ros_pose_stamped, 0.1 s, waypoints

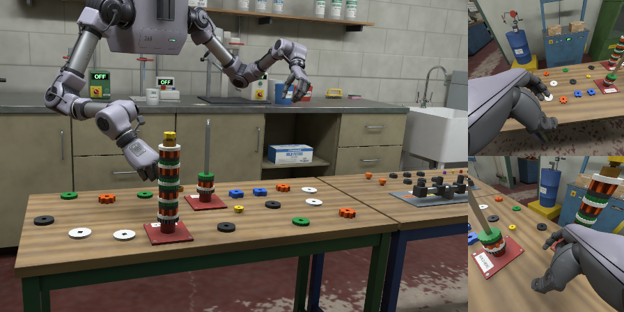R 442 -325 104, 1 46 -89, 99 -13 -5, 44, tips 15 6 124, 24 86 126, 5 44 74, -11 40 66, -27 38 59. L 482 317 322, -18 -42 -89, -95 31 5, 45, tips 15 -17 124, 23 -77 125, 5 -77 125, -11 -40 66, -27 -38 59. Base. Camera 1377 -1170 493, -60 77 -24, 78 62 6
right_pose: {position: {x: 0.4420, y: -0.3253, z: 0.1044}, orientation: {x: -0.734, y: -0.637, z: -0.159, w: 0.172}}
right_gripper: {position: 0.0436}
right_thumb: {thumb_x: 0.0151, thumb_y: 0.0060, thumb_z: 0.1245}
right_index: {index_x: 0.0240, index_y: 0.0856, index_z: 0.1258}
right_middle: {middle_x: 0.0050, middle_y: 0.0437, middle_z: 0.0741}
right_ring: {ring_x: -0.0113, ring_y: 0.0402, ring_z: 0.0657}
right_little: {little_x: -0.0270, little_y: 0.0376, little_z: 0.0594}
left_pose: {position: {x: 0.4825, y: 0.3171, z: 0.3224}, orientation: {x: 0.576, y: -0.783, z: 0.117, w: 0.204}}
left_gripper: {position: 0.0448}
left_thumb: {thumb_x: 0.0147, thumb_y: -0.0167, thumb_z: 0.1242}
left_index: {index_x: 0.0232, index_y: -0.0765, index_z: 0.1249}
left_middle: {middle_x: 0.0050, middle_y: -0.0766, middle_z: 0.1249}
left_ring: {ring_x: -0.0113, ring_y: -0.0402, ring_z: 0.0657}
left_little: {little_x: -0.0271, little_y: -0.0377, little_z: 0.0593}
base: {forward: 0.0000, left: 0.0000, turn_left: 0.000}

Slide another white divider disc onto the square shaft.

right_pose: {position: {x: 0.4386, y: -0.3606, z: 0.0950}, orientation: {x: -0.787, y: -0.571, z: -0.174, w: 0.157}}
right_gripper: {position: 0.0429}
right_thumb: {thumb_x: 0.0151, thumb_y: 0.0069, thumb_z: 0.1245}
right_index: {index_x: 0.0240, index_y: 0.0855, index_z: 0.1258}
right_middle: {middle_x: 0.0050, middle_y: 0.0437, middle_z: 0.0735}
right_ring: {ring_x: -0.0114, ring_y: 0.0402, ring_z: 0.0658}
right_little: {little_x: -0.0271, little_y: 0.0376, little_z: 0.0595}
left_pose: {position: {x: 0.4823, y: 0.3159, z: 0.3216}, orientation: {x: 0.576, y: -0.783, z: 0.117, w: 0.204}}
left_thumb: {thumb_x: 0.0148, thumb_y: -0.0166, thumb_z: 0.1242}
left_ring: {ring_x: -0.0115, ring_y: -0.0402, ring_z: 0.0658}
left_little: {little_x: -0.0274, little_y: -0.0380, little_z: 0.0592}
base: {forward: -0.0004, left: -0.0001, turn_left: 0.001}
